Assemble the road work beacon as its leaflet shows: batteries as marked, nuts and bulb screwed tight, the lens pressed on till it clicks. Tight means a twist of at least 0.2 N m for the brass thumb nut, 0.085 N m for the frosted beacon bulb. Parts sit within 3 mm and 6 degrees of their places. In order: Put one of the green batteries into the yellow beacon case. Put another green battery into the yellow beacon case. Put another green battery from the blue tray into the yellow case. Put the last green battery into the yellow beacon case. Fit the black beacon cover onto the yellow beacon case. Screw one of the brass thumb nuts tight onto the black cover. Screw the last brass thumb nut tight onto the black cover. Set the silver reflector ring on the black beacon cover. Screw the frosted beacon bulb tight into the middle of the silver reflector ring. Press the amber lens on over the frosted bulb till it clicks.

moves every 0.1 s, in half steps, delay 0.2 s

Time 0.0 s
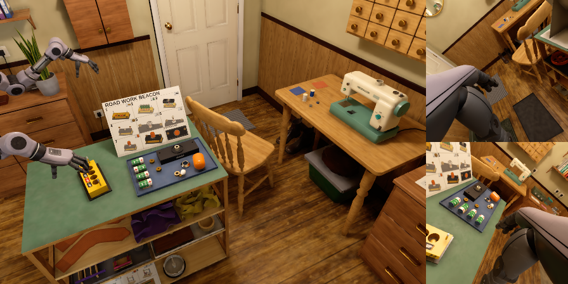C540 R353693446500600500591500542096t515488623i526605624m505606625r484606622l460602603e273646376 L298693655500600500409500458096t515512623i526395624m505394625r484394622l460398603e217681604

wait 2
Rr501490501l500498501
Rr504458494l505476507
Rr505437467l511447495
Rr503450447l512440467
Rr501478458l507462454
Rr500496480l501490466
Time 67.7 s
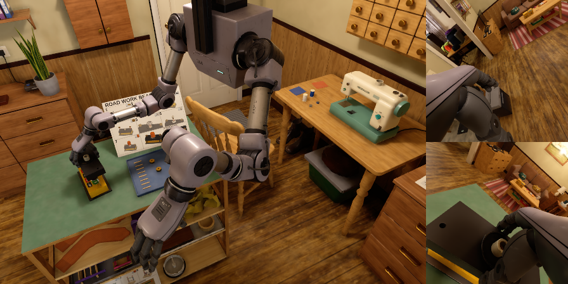C540 R340727494501600500418500443078t515501625i525594625m505594625r488543556l472540551e430676546 L465644341500600500576500565096t515512623i526395624m505394625r484394622l460398603e522650402

hold
R502500501501500502500
R502500499
hold
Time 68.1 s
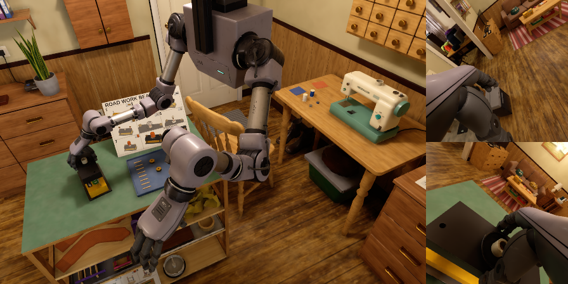C540 R339728494500600500417500444078t515501625i525594625m505594625r488543556l472540551e430676545 L465644341500600500576500565096t515512623i526395624m505394625r484394622l460398603e522650402

R500500500
R498504501
R498508501502498499500
R499510498
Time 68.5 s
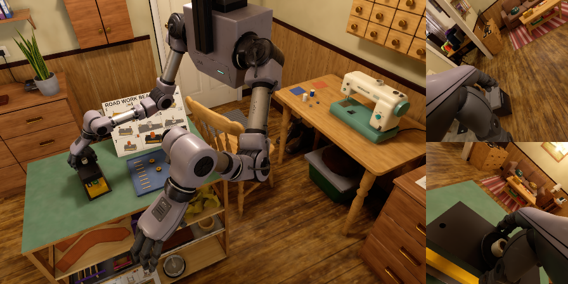C540 R339729494499600500417499444078t515501625i525594625m505594625r488543556l472540551e431676545 L465644341500600500576500565096t515512623i526395624m505394625r484394622l460398603e522650402

R499508498
hold
hold
hold
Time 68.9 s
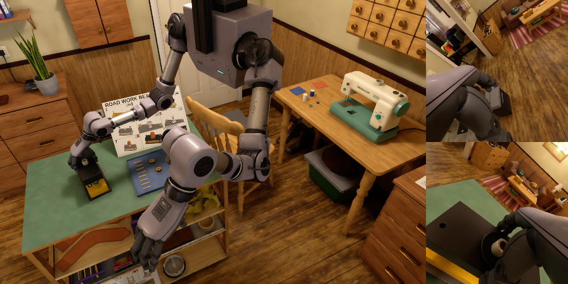C540 R339731494500600501417500444078t515501625i525594625m505594625r488543556l472540551e430676545 L465644341500600500576500565096t515512623i526395624m505394625r484394622l460398603e522650402

R498498501502502499500
hold
hold
hold
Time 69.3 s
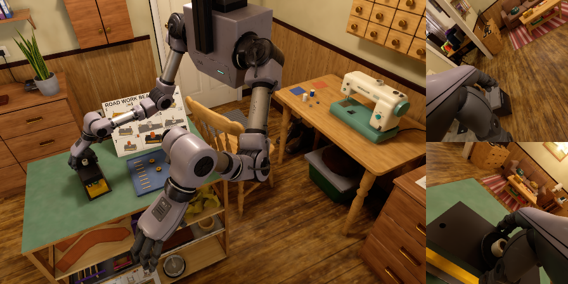C540 R339731494500600502417501444078t515501625i525594625m505594625r488543556l472540551e430676544 L465644341500600500576500565096t515512623i526395624m505394625r484394622l460398603e522650402

R500502500501500502500
R498508501
R501516502
R500520500
R500524500
